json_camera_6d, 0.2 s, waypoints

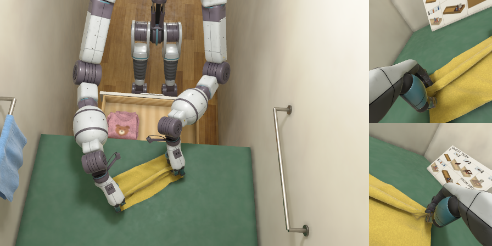R -295 354 1537, -5 54 84, 52 73 -44, 0, tips 22 49 154, 32 66 155, 6 63 153. L -59 205 1652, -16 38 91, -50 -83 25, 33, tips 22 -33 153, 30 -85 155, 6 -86 155. Base. Camera 2385, 11 -45 -88
{"right": {"position": [-0.295, 0.354, 1.537], "rotation": [0.854, -0.413, 0.318, 0.519, 0.733, -0.441], "gripper": 0.000, "thumb": [0.022, 0.049, 0.154], "index": [0.032, 0.066, 0.155], "middle": [0.006, 0.063, 0.153]}, "left": {"position": [-0.059, 0.205, 1.652], "rotation": [-0.852, 0.412, -0.323, -0.497, -0.830, 0.253], "gripper": 0.033, "thumb": [0.022, -0.033, 0.153], "index": [0.030, -0.085, 0.155], "middle": [0.006, -0.086, 0.155]}, "base": [0.000, 0.000, 0.000]}

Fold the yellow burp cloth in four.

{"right": {"position": [-0.292, 0.359, 1.536], "rotation": [0.853, -0.411, 0.321, 0.518, 0.739, -0.431], "gripper": 0.000, "thumb": [0.024, 0.076, 0.143], "index": [0.029, 0.047, 0.147], "middle": [0.007, 0.056, 0.150]}, "left": {"position": [-0.057, 0.210, 1.652], "rotation": [-0.852, 0.411, -0.323, -0.497, -0.830, 0.254], "gripper": 0.029, "thumb": [0.022, -0.036, 0.153], "index": [0.030, -0.081, 0.155], "middle": [0.006, -0.085, 0.155]}, "base": [0.000, 0.000, 0.000]}
